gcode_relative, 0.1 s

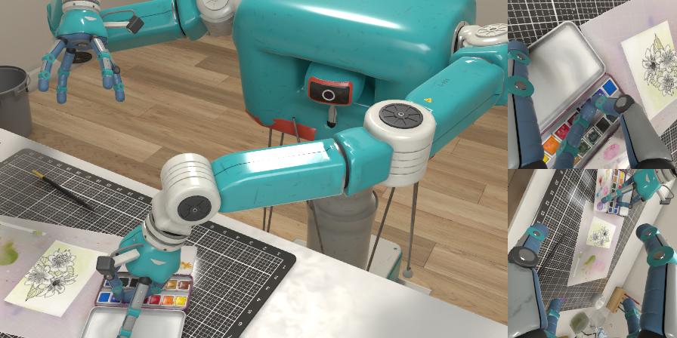R 472 -279 206, 54 37 -76, 84 -28 46, 124, tips 0 -69 124, 68 0 123, 0 68 123, -68 0 123. L 662 -57 25, 27 -41 -87, 50 -71 49, 0, tips 0 7 122, 86 0 116, 0 -2 121, -86 0 116. Camera 1056 403 662, -69 -42 -59, -52 86 -1

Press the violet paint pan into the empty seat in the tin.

T1 G91 G1 X0.0 Y0.0 Z0.0 A0.0 B0.0 C0.0 S124.8
